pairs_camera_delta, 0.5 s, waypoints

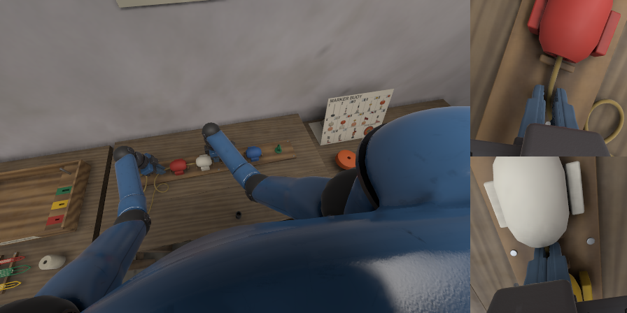R -100 13 924, 1 54 84, -18 -83 53, 5. L -382 72 902, 31 35 88, 37 81 -45, 13. Base. Camera 855, 0 -50 -87

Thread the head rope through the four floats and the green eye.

R: position x=+13 y=-4 z=+1 rotation rx=+0.6 ry=-0.5 rz=-0.5 grip=-5 | L: position x=-62 y=+47 z=-22 rotation rx=-9.3 ry=-21.2 rz=-3.7 | base forward=+0 left=+0 turn_left=+0.0
